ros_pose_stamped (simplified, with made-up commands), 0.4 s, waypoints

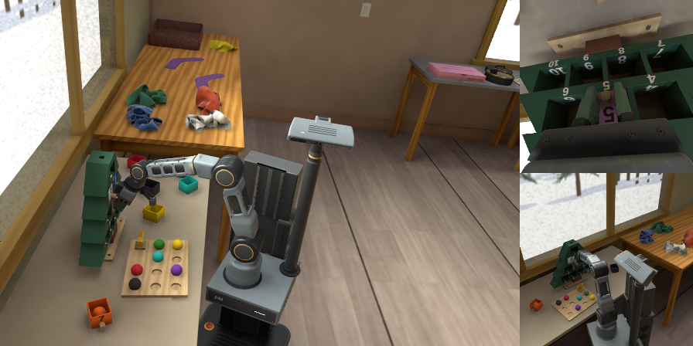R 136 -512 179, 18 -43 -89, 93 38 0, 26. Base. Camera 1379 351 1261, -83 -22 -51, -32 94 13
pose: {position: {x: 0.1356, y: -0.5122, z: 0.1792}, orientation: {x: 0.542, y: 0.806, z: -0.134, w: 0.199}}
gripper: {position: 0.0255}
base: {forward: 0.0000, left: 0.0000, turn_left: 0.000}

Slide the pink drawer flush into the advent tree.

pose: {position: {x: 0.1301, y: -0.4954, z: 0.1874}, orientation: {x: 0.542, y: 0.805, z: -0.136, w: 0.201}}
base: {forward: -0.0002, left: 0.0000, turn_left: 0.000}
